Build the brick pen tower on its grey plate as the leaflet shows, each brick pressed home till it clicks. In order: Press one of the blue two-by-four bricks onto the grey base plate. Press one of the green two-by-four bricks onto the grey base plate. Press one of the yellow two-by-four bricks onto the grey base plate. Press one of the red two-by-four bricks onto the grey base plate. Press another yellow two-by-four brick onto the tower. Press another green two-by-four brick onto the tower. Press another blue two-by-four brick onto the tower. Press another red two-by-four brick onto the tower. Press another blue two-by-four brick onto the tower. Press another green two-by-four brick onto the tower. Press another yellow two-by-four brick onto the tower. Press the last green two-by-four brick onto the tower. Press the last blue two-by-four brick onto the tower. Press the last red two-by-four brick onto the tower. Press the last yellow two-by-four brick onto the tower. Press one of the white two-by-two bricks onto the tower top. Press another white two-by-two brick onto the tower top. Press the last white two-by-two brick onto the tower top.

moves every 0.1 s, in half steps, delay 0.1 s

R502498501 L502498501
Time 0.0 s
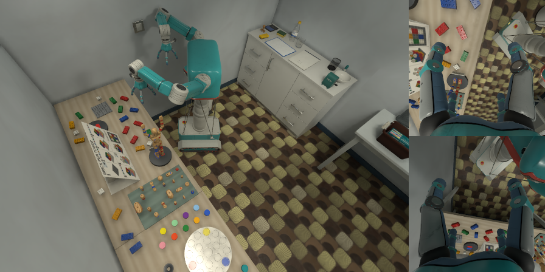C558 R447748583500600499506499400126t500427623i572500623m500572623r428500623e435708654 L418750485500600500494500600126t500573623i573500623m500427623r427500623e480709450

R503494500 L502494501
R503486500e495500497 L502484501e495502497
R503474500e492496494 L503472500e493496493
R503464500e492484494 L503464500e493486493
R502456501e496474495 L502456501e493476495
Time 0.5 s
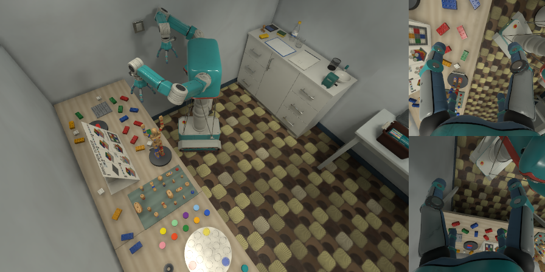C558 R447744583500600499506499400126t500427623i572500623m500572623r428500623e434707653 L418746485500600500494500600126t500573623i573500623m500427623r427500623e479709450

R502446501e499468494 L502448501e492472497
R503442500e499466494 L502442501e493470500
R503448500e501466496 L503448500e496470499
R502460501e498470499 L503458500e497472498
R500460500e498468499 L502460501e497470498
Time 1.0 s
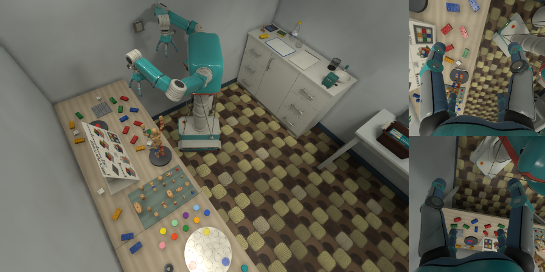C558 R448731584500600499506499400126t500427623i572500623m500572623r428500623e434699652 L418733485500600500494500600126t500573623i573500623m500427623r427500623e477701449

R501456498e500464497 L500458500e496466499
R503456500e500464497 L502456501e496466499
R503456500e498464499 L502454501e496466499
R502456501e498464499 L502456501e497466498
R502454501e498462499 L502454501e496466499
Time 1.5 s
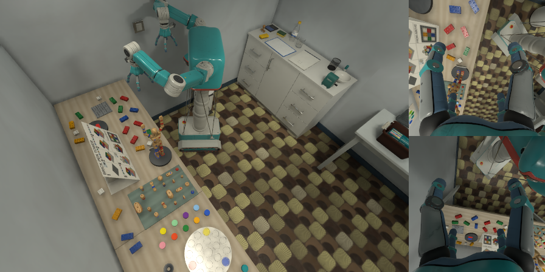C558 R448720583500600499506499400126t500427623i572500623m500572623r428500623e433689651 L418721485500600500493500600126t500573623i573500623m500427623r427500623e476692449

R502452501e500462497 L502452501e496464499
R503452500e500464497 L503452500e496466499
R503458500e498466499 L503456500e497468498
R502458501e498466499 L500458500e496468499
R502456501e498466499 L500458500e496470499
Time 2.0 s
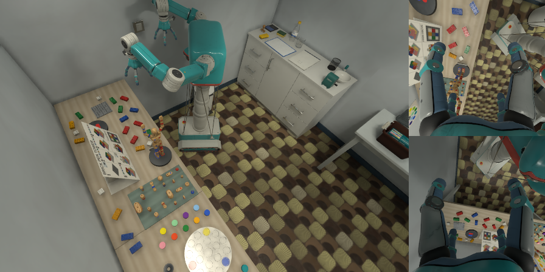C558 R447708583500600499506499400126t500427623i572500623m500572623r428500623e433679651 L418710485500600500493500600126t500573623i573500623m500427623r427500623e474683449

R503458500e498468496 L502460501e494472498
R501466498e495472497 L503466500e495474497
R500476500e496482499 L503474500500502500500e495482497
R502488501e497494498 L502486501e496498499
Le494506501
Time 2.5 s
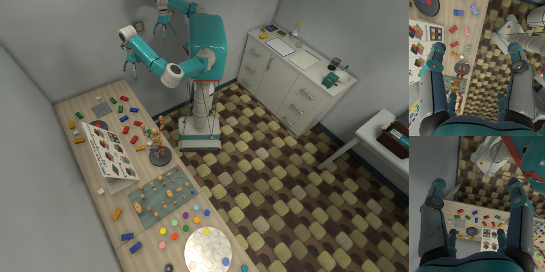C558 R447699583500600499506499400126t500427623i572500623m500572623r428500623e432671650 L418701485500600500494500600126t500573623i573500623m500427623r427500623e473675449

hold
hold
hold
E501504
E508522
E516545
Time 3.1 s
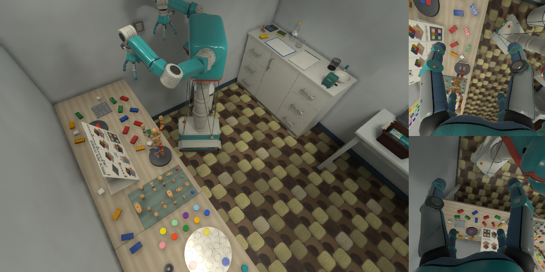C558 R447699584500600499506499400126t500427623i572500623m500572623r428500623e432671650 L418701485500600500494500600126t500573623i573500623m500427623r427500623e472676449

E521560
E518553
hold
hold
hold
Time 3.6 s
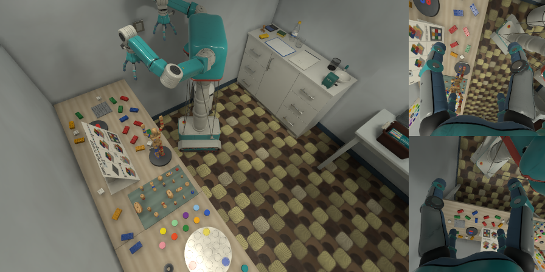C558 R447699584500600499506499400126t500427623i572500623m500572623r428500623e432671650 L418701485500600500494500600126t500573623i573500623m500427623r427500623e472676449

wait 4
Ri502500499r498500499
Ri508500496r492500496
Ri516500491r484500491
Ri516500491r484500491
Ri514500491r486500491
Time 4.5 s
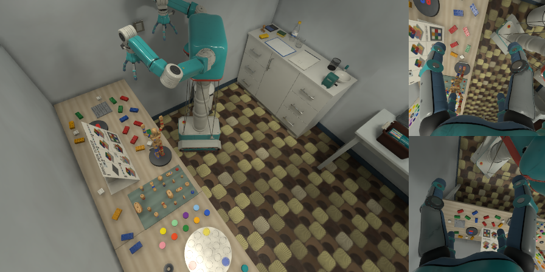C558 R447699584500600499506499400126t500427623i582500619m500572623r418500619e432671650 L418701485500600500494500600126t500573623i573500623m500427623r427500623e472676449

Ri510500493r490500493
Ri508500494r492500494
hold
hold
R500508482499502502500t500508500m500492500e502492491
R497524463499506504500t500512500m500488500e507480482
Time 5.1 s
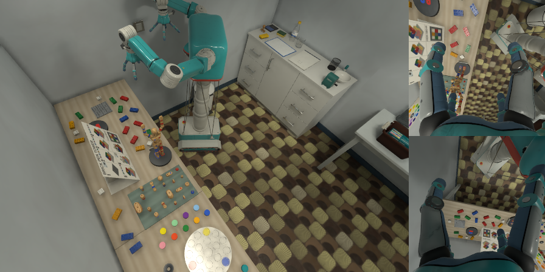C558 R447699583500600499506499400126t500427623i596500608m500572623r404500608e432671650 L418701485500600500494500600126t500573623i573500623m500427623r427500623e472676449

R496546446495512506500t500511500m500489500e510478477
R494564437489518507500t500509499m500490499e502498470
R491574437485522505500t500507500m500490500e493524468
R491578440483524504500t500506500m500489500e489538470
R495562454485520503500t500505500m500488500
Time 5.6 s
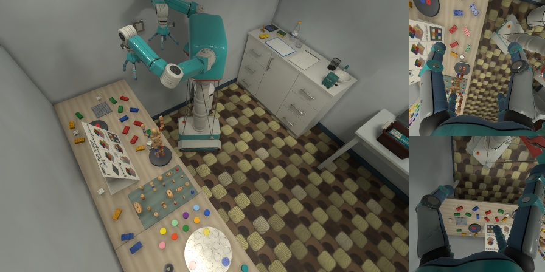C558 R445714569495600493493493401100t500443623i597500608m500556623r403500608e433670643 L418701485500600500494500600126t500573623i573500623m500427623r427500623e472676449

R499542467489514501500t500506500m500489500
R501522483494508500500t500507500m500489500
Rt500508500m500488500
Rt500508500m500489500
Rt500508500m500495500
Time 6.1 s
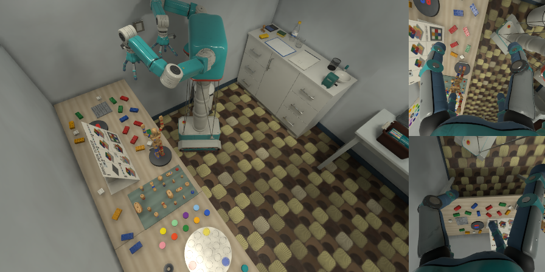C558 R444724561493599486481485403075t500452623i597500608m500541623r403500608e431676639 L418701485500600500494500600126t500573623i573500623m500427623r427500623e472676449

Rt500509500m500496500
Rt500502500m500495499
Rt500511498i498500502m500481495r502500502
R504494501t500505500i499500500m500499500r501500500
Rt500505500
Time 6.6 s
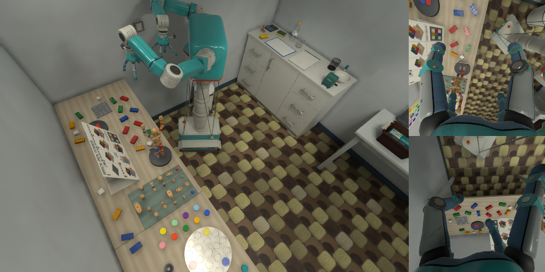C558 R444724561493599486481485403055t500462623i596500609m500530623r404500609e431676639 L418701485500600500494500600126t500573623i573500623m500427623r427500623e472676449

Ri501500499m500509502r499500499
R502498501i502500498r498500498
Ri502500498r498500498
Ri503500497r497500497 B497500500
B487500500
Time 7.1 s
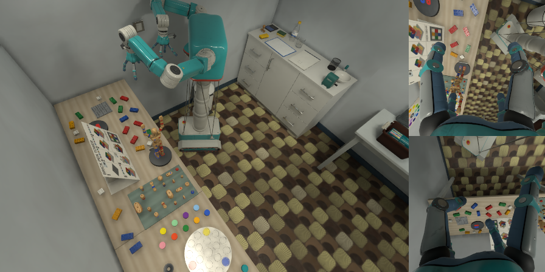C558 R444724561493599486481484403053t500467623i593500611m500533623r407500611e431675639 L418701485500600500494500600126t500573623i573500623m500427623r427500623e472676449

Ri503500497r497500497 B473500500
B460500500
B450500499
B444500499
B441500499
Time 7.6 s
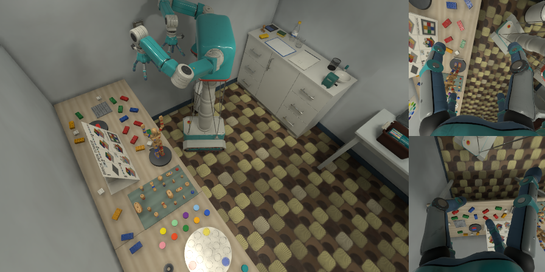C558 R461724562493599486481485403053t500467623i592500612m500533623r408500612e448675640 L435701486500600500494500600126t500573623i573500623m500427623r427500623e490676450

B442500499
B448500499
B457500499
B468500499
B481500499
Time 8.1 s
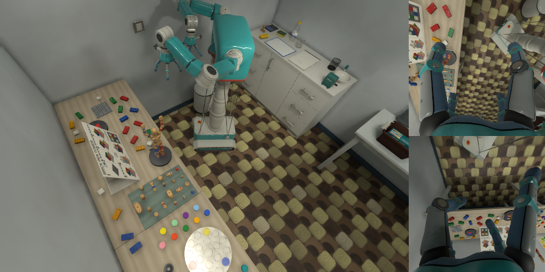C558 R491724564492599486481484403053t500467623i592500612m500533623r408500612e477675642 L464701488500600500494500600126t500573623i573500623m500427623r427500623e518676452

B494500499
B501500502
B504500507
B507500514
B509501522
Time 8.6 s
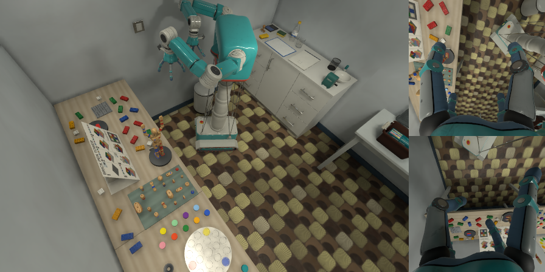C558 R493724564493599486481485403053t500467623i592500612m500533623r408500612e481675642 L467701488500600500494500600126t500573623i573500623m500427623r427500623e522676452

R504498498 L504498498 B511501526
B513502528
B516503530
B518504533
B519505534
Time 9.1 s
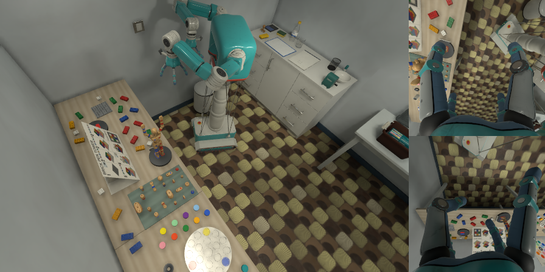C558 R490724557494599485492484402053t500467623i592500612m500533623r408500612e469676632 L472701478500600500483500599126t500573623i573500623m500427623r427500623e530676448

L502498499 B520507533
B523509533
B524510532
B525511535
B527512538
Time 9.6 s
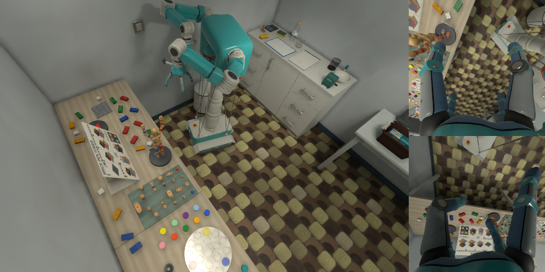C558 R484724542497599484511485402053t500467623i592500612m500533623r408500612e449675612 L481701461500600500465500594126t500573623i573500623m500427623r427500623e544676443

R502496499 B527514540
B528516543
L502498499 B530518546
B531520549
B532521552
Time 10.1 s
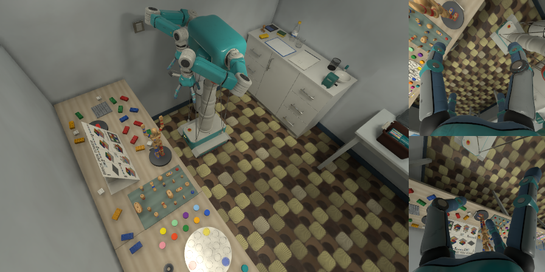C558 R478724522501599484533484407053t500467623i592500612m500533623r408500612e428675582 L495701443500600500444500583126t500573623i573500623m500427623r427500623e560676439

B533524554
R502498500 L502496500 B535526555
B537528557
B539530560
B541532562
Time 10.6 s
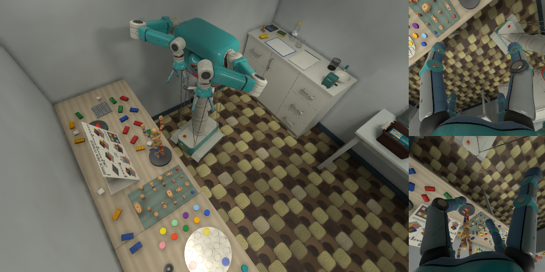C558 R479724497506599485558484420053t500467623i592500612m500533623r408500612e413675541 L516701426500600500423500564126t500573623i573500623m500427623r427500623e580676441

B543534562
B544536562
B546538564
L502500498 B547540564
R502498499 B548541564
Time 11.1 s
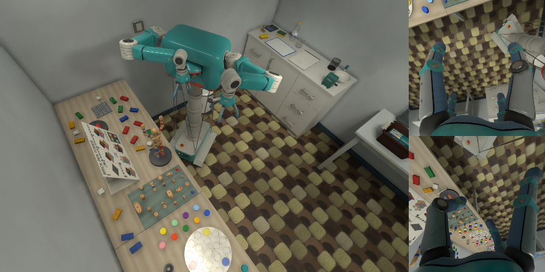C558 R487724470510599487580484442053t500467623i592500612m500533623r408500612e412675492 L545701414500600500407500537126t500573623i573500623m500427623r427500623e601676448

B548543565
B547545565
B547547564
B546549563
B545551562
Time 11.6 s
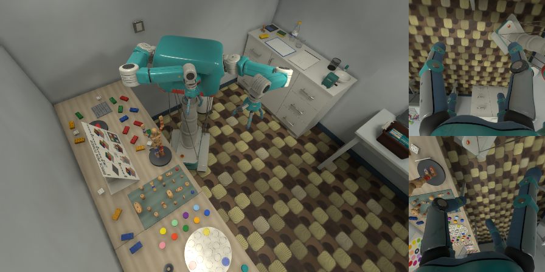C558 R503724445513599491594484470053t500467623i592500612m500533623r408500612e425675441 L576701410500600500400500506126t500573623i573500623m500427623r427500623e618676460

B544553561
B543555558
B542557556
B541559555
B539561554
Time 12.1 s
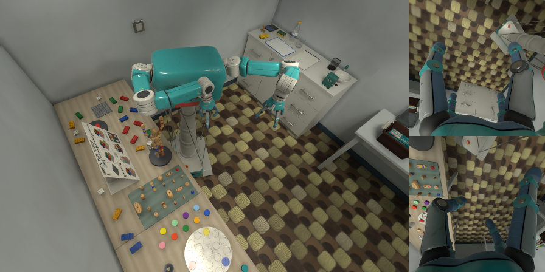C558 R525724425515599496599484500053t500467623i592500612m500533623r408500612e451675398 L605701414500600500403500476126t500573623i573500623m500427623r427500623e630676474

B537563552
R501498502 B535565548
B534567545
L502498499 B532569542
L502498499 B530571540
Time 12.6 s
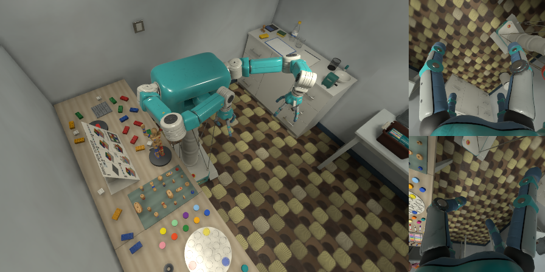C558 R549724414516599500595485526053t500467623i592500612m500533623r408500612e485675368 L628701424500600500413500450126t500573623i573500623m500427623r427500623e637676489

B528572536
B526574532
B524576529
B522577525
B521579521
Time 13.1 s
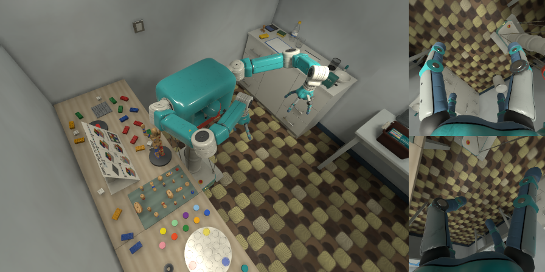C558 R569724409516599503587485546053t500467623i592500612m500533623r408500612e516675351 L645701436500600500426500433126t500573623i573500623m500427623r427500623e639676501

B521580517
B521582512
B521583509
L500498500 B520583505
B518584501
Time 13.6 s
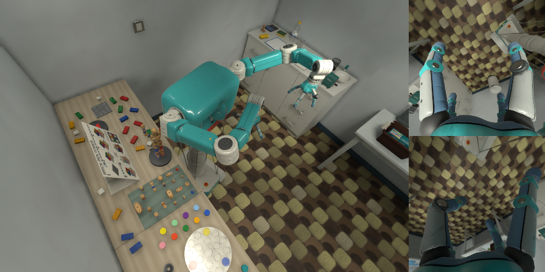C558 R582724409515599506580485558053t500467623i592500612m500533623r408500612e538675344 L653701447500600500436500423126t500573623i573500623m500427623r427500623e638676511

B515585496
B513585492
B510586487
L498496500
hold
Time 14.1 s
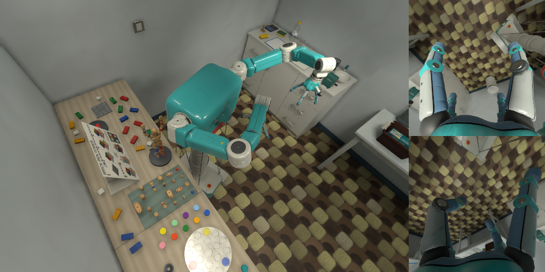C558 R588724409515599506576485563053t500467623i592500612m500533623r408500612e548675341 L657701451500600500441500419126t500573623i573500623m500427623r427500623e638676514

hold
hold
L501498510
L499498510
hold
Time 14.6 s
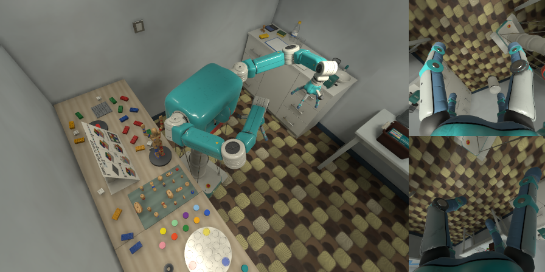C558 R587724409515599506578484561053t500467623i592500612m500533623r408500612e546675342 L656701449500600501439500421126t500573623i573500623m500427623r427500623e639676512

L502500490
hold
L494496502
L496496504 B500500502
R499502508e504516500 L499504508e502512500
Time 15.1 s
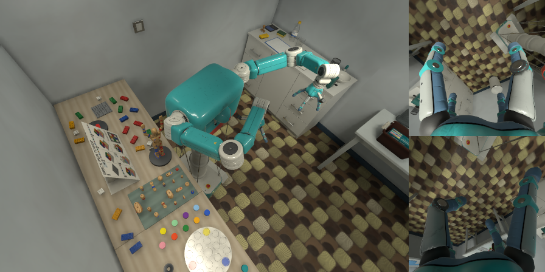C558 R585724404515599505581484556053t500467623i592500612m500533623r408500612e540675341 L657701440500600501434500425126t500573623i573500623m500427623r427500623e643676505

R504520500e508540499 L504522498e506534498
R500532494e506560496 L496534494e507550490
R498544494e506570496 L498544490500502500500e507558490
R498548498500502500500e506568496 L500546494e506554492
R496538502e504558498 L500538500e502542496
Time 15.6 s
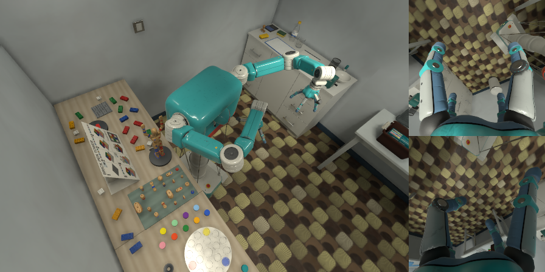C558 R586731405515599506581485557053t500467623i592500612m500533623r408500612e543687340 L657709442500600500435500424126t500573623i573500623m500427623r427500623e644686506

R496536504e504558500 L496538504e500540500
R496540504e506560502 L494538504e500544502
R500536502500498500500e506558502 L498536504e500542502
R502524502e506548504 L500524504e500534500
Re504530502
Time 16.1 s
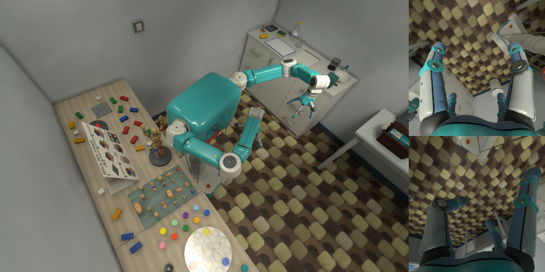C558 R586743405515599505581485557053t500467623i592500612m500533623r408500612e544703340 L658720441500600500435500424126t500573623i573500623m500427623r427500623e645698504

L496496504
hold
hold
R500500502 L500500502
E498501
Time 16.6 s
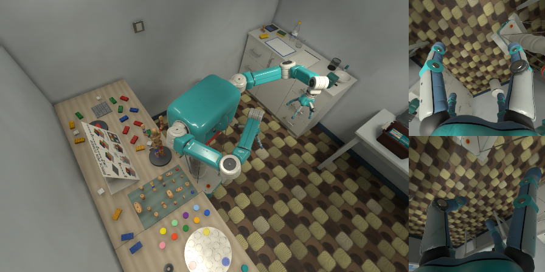C558 R586744405515599505581485557053t500467623i592500612m500533623r408500612e545707340 L658721442500600500435500424126t500573623i573500623m500427623r427500623e645700504

E484505
E458513
E426522
E396531
E371539
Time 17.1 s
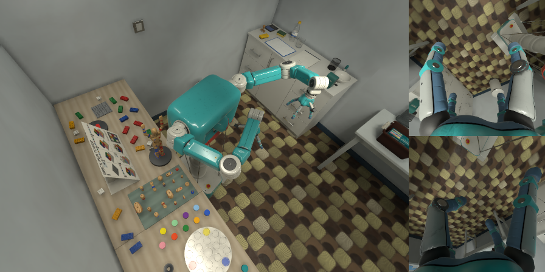C558 R586744405515599505581485557053t500467623i592500612m500533623r408500612e545707340 L658722442500600500435500424126t500573623i573500623m500427623r427500623e645700505

E354544
E346546
E349545
E363541
E384535
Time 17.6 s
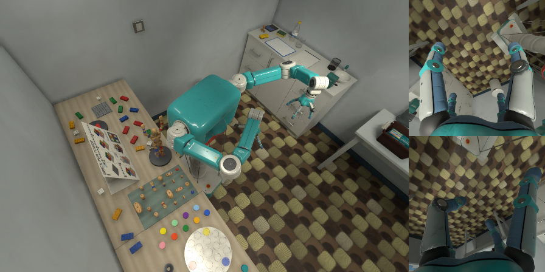C558 R586744405515599505581485557053t500467623i592500612m500533623r408500612e545707340 L658722442500600500435500424126t500573623i573500623m500427623r427500623e645700505

E414526
E448516
hold
hold
hold
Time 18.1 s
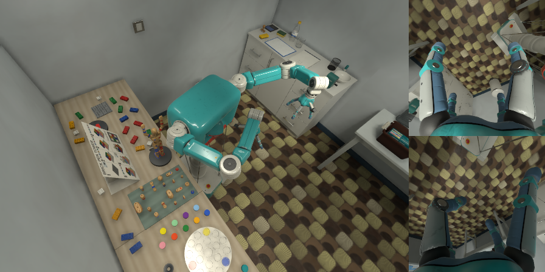C558 R586744405515599505581485557053t500467623i592500612m500533623r408500612e545707340 L658722442500600500435500424126t500573623i573500623m500427623r427500623e645700505

hold
hold
hold
hold
Re506524503
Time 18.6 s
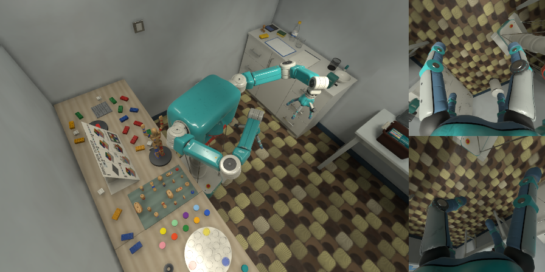C558 R586744405515599505581485557053t500467623i592500612m500533623r408500612e545707340 L658722442500600500435500424126t500573623i573500623m500427623r427500623e645700505

Re513554510 Le500500502
Re516568518
Re517570525
R500496502e511554520
Re506528513
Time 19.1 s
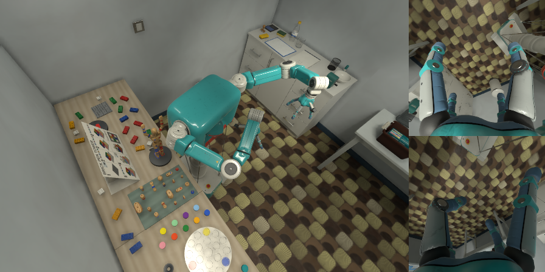C558 R586744405515599506581485557053t500467623i592500612m500533623r408500612e548720344 L658722442500600500435500424126t500573623i573500623m500427623r427500623e645700505

hold
R498498502
hold
hold
R488518482502514498500e480500467
